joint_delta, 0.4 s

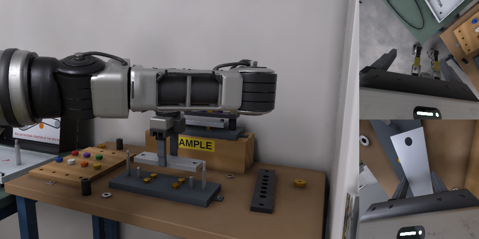R joints 109 96 -111 124 -93 89 -26, 304 -404 63, 1 0 -100, 81 -58 1, 56. L joints 122 46 -95 112 -63 98 -113, 368 167 244, 0 0 -100, 0 -100 0, 110. Torso joints 399. Base. Camera -522 -287 347, 96 -17 -21, -18 -98 0

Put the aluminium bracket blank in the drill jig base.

R528528460551483503522490 L499502499503498498501500 T502 B500500500
